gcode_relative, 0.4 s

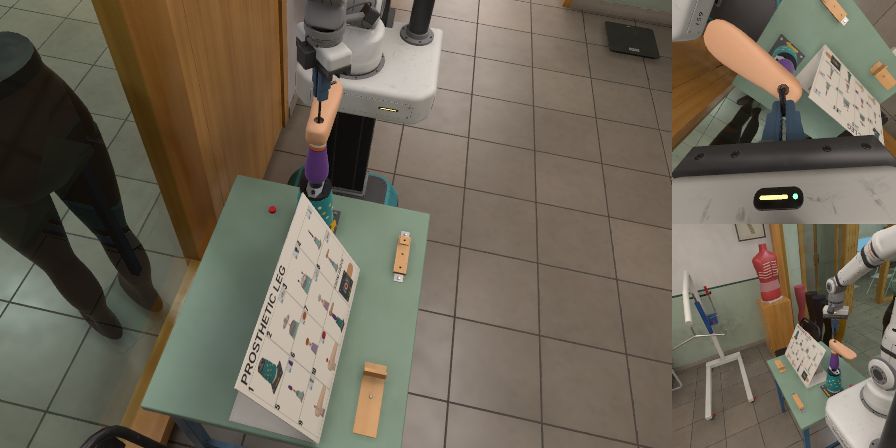R 380 -19 460, 0 -1 -100, 73 68 -1, 4. Base. Camera 1109 108 1105, -56 -5 -82, -19 98 6

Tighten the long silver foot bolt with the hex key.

G91 G1 X0.1 Y0.0 Z-2.8 A0.0 B0.0 C0.0 S0.0
